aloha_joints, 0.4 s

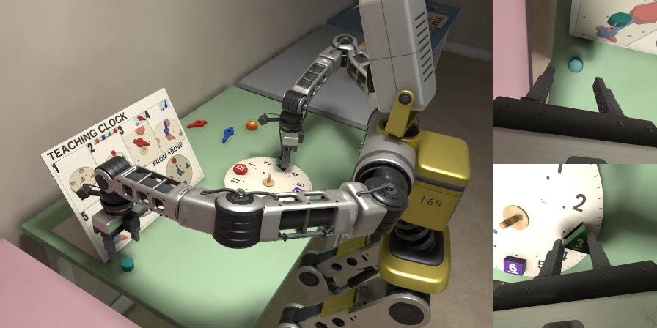R joints 107 50 -116 130 -90 73 56, 330 -175 50, 0 0 -100, 36 -93 0, 38. L joints 99 42 -109 56 -77 83 1, 565 363 83, 0 0 -100, -20 -98 0, 62. Torso joints 297. Base. Camera 117 924 845, 24 -77 -60, -93 -35 8
[1.731, 0.733, -1.906, 0.985, -1.341, 1.451, 0.016, 0.57, 1.860, 0.879, -2.022, 2.262, -1.571, 1.280, 0.978, 0.34, 0.297, 0.000, 0.000, 0.000]

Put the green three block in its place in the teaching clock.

[1.730, 0.733, -1.906, 0.985, -1.341, 1.450, 0.015, 0.57, 1.859, 0.872, -2.032, 2.259, -1.580, 1.270, 0.986, 0.29, 0.298, 0.000, 0.000, 0.000]
